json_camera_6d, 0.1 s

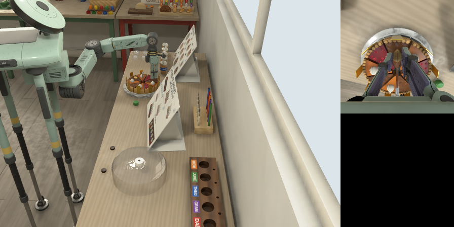R -112 -253 2048, -1 82 57, 32 54 -78, 20. Base. Camera 1045, 2 -82 -57
{"arm": {"position": [-0.112, -0.253, 2.048], "rotation": [0.949, -0.168, 0.267, 0.315, 0.543, -0.779], "gripper": 0.020}, "base": [0.000, 0.000, 0.000]}

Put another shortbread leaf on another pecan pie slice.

{"arm": {"position": [-0.112, -0.250, 2.050], "rotation": [0.949, -0.168, 0.269, 0.316, 0.543, -0.778], "gripper": 0.017}, "base": [0.000, 0.000, 0.000]}
